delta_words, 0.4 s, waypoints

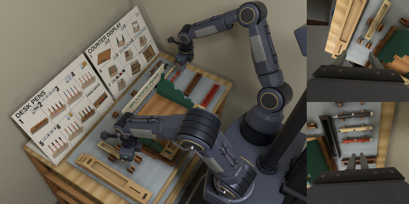R 158 1133 1096, 0 100 0, 53 0 85, 13. L -81 1072 560, 1 100 0, 19 0 98, 70. Base. Camera 2058, 0 79 61, 100 -1 0

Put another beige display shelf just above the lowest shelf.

R right 0 L left 55 down 45 near 45 cw 17 tipleft 1 open 1 B500500500
